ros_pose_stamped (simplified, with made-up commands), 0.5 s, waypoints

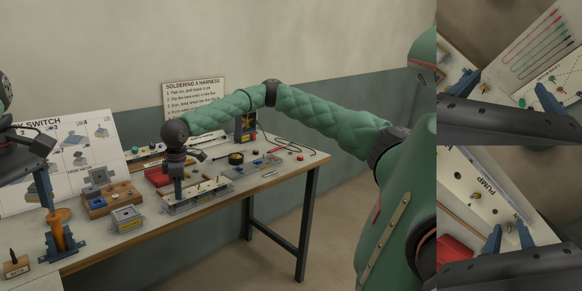R 705 -156 53, 0 0 -100, -43 91 0, 32. L 754 313 262, 0 0 -100, 0 100 0, 110. Base. Camera 324 563 535, 30 -88 -37, -95 -31 -1
right_pose: {position: {x: 0.7047, y: -0.1561, z: 0.0533}, orientation: {x: 0.218, y: -0.976, z: -0.001, w: 0.001}}
right_gripper: {position: 0.0316}
left_pose: {position: {x: 0.7536, y: 0.3135, z: 0.2616}, orientation: {x: 0.000, y: -1.000, z: 0.000, w: 0.001}}
left_gripper: {position: 0.1100}
base: {forward: 0.0000, left: 0.0000, turn_left: 0.000}

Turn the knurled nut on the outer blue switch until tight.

right_pose: {position: {x: 0.7046, y: -0.1561, z: 0.0535}, orientation: {x: 0.697, y: -0.717, z: -0.001, w: 0.000}}
left_pose: {position: {x: 0.7535, y: 0.3130, z: 0.2619}, orientation: {x: 0.000, y: -1.000, z: -0.001, w: 0.001}}
base: {forward: 0.0002, left: 0.0006, turn_left: 0.000}
